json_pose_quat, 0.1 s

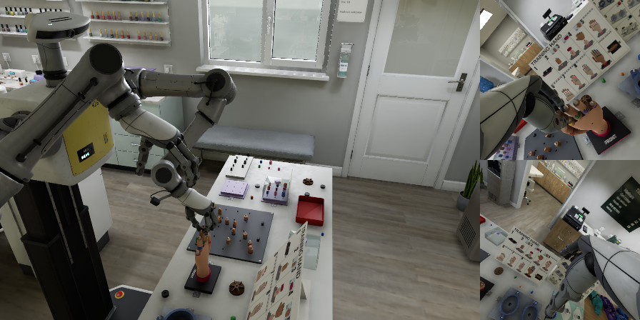R 515 -255 573, 0 0 -100, 100 0 0, 104, tips 9 -10 133, 25 112 135, 7 113 135, -11 113 131. L 492 -5 200, 8 9 -99, -100 6 -7, 10, tips 16 -37 134, 25 -62 136, 6 -65 135, -11 -46 62. Base. Camera 811 -813 951, -20 85 -49, 97 24 1
{"right": {"position": [0.515, -0.255, 0.573], "rotation": [0.000, -0.707, -0.707, 0.002], "gripper": 0.104, "thumb": [0.009, -0.010, 0.133], "index": [0.025, 0.112, 0.135], "middle": [0.007, 0.113, 0.135], "ring": [-0.011, 0.113, 0.131]}, "left": {"position": [0.492, -0.005, 0.200], "rotation": [0.060, -0.686, 0.725, 0.006], "gripper": 0.010, "thumb": [0.016, -0.037, 0.134], "index": [0.025, -0.062, 0.136], "middle": [0.006, -0.065, 0.135], "ring": [-0.011, -0.046, 0.062]}, "base": [0.000, 0.000, 0.000]}

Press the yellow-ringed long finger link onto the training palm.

{"right": {"position": [0.514, -0.257, 0.573], "rotation": [0.001, -0.707, -0.707, 0.000]}, "left": {"position": [0.487, -0.016, 0.196], "rotation": [0.052, -0.678, 0.733, 0.002], "gripper": 0.000, "thumb": [0.017, -0.043, 0.132], "index": [0.025, -0.054, 0.134], "middle": [0.006, -0.060, 0.133], "ring": [-0.011, -0.046, 0.061]}}
